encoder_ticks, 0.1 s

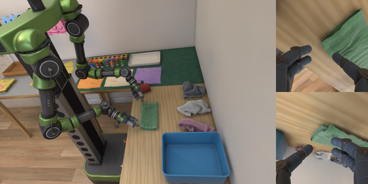R joints -43 -30 109 -71 -68 -42, 397 -128 78, 69 15 -71, -45 85 -26, 35, tips 0 -26 146, 12 25 147, -12 26 146. L joints -5 -22 113 40 -54 126, 400 119 64, 15 -15 -98, 69 -70 21, 40, tips 0 29 145, 12 -28 146, -12 -28 147. Torso joints 718. Base. Camera 651 -893 1062, -18 73 -66, 98 9 -17
1562,1711,3293,1246,1270,1566,35,0,-26,146,12,25,147,-12,26,146,1997,1800,3335,2498,1429,3485,40,0,29,145,12,-28,146,-12,-28,147,718,0,0,2048

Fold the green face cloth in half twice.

1564,1706,3306,1249,1269,1557,36,0,-27,146,12,25,147,-12,26,147,1999,1799,3351,2493,1416,3494,41,0,29,145,12,-29,147,-12,-29,147,718,0,0,2048
